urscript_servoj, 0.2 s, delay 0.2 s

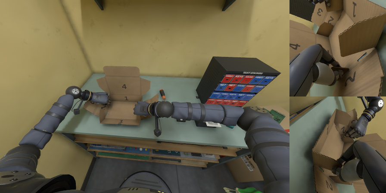R joints 72 27 -93 114 38 -44 2, 469 75 73, 51 9 -85, -3 100 9, 0, tips 15 40 124, 17 51 125, 6 44 70, -10 40 62, -21 39 56. L joints 19 49 -11 92 88 -71 -86, 538 323 36, 41 -4 -91, -9 99 -9, 0, tips 15 -42 123, 16 -53 126, 7 -45 63, -10 -43 56, -22 -41 51. Torso joints 709. Base. Head 7 46. Camera 128 9 572, 69 8 -72, 12 -99 0
servoj([1.2558, 0.4632, -1.6259, 1.9874, 0.6676, -0.7703, 0.0388]) # right
rq_move(255) # right
set_thumb([0.015, 0.040, 0.124]) # right
set_index([0.017, 0.051, 0.125]) # right
set_middle([0.006, 0.044, 0.070]) # right
set_ring([-0.010, 0.040, 0.062]) # right
set_little([-0.021, 0.039, 0.056]) # right
servoj([0.3253, 0.8508, -0.1850, 1.6137, 1.5299, -1.2405, -1.4943]) # left
rq_move(255) # left
set_thumb([0.015, -0.042, 0.123]) # left
set_index([0.016, -0.053, 0.126]) # left
set_middle([0.007, -0.045, 0.063]) # left
set_ring([-0.010, -0.043, 0.056]) # left
set_little([-0.022, -0.041, 0.051]) # left
set_torso([0.709])
set_base([0.000, 0.000, 0.0000])
set_head([0.1197, 0.7999])

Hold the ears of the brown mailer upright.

servoj([1.3628, 0.4268, -1.6857, 1.8344, 1.0584, -0.6653, -0.1214]) # right
set_thumb([0.021, 0.080, 0.099]) # right
set_index([0.026, 0.010, 0.097]) # right
set_middle([0.006, 0.044, 0.065]) # right
set_ring([-0.010, 0.041, 0.057]) # right
set_little([-0.021, 0.040, 0.053]) # right
servoj([0.3367, 0.8432, -0.1987, 1.5925, 1.5247, -1.2485, -1.4970]) # left
set_thumb([0.023, -0.076, 0.103]) # left
set_index([0.027, -0.009, 0.095]) # left
set_ring([-0.011, -0.043, 0.055]) # left
set_little([-0.021, -0.041, 0.051]) # left
set_base([0.000, 0.000, 0.0002])
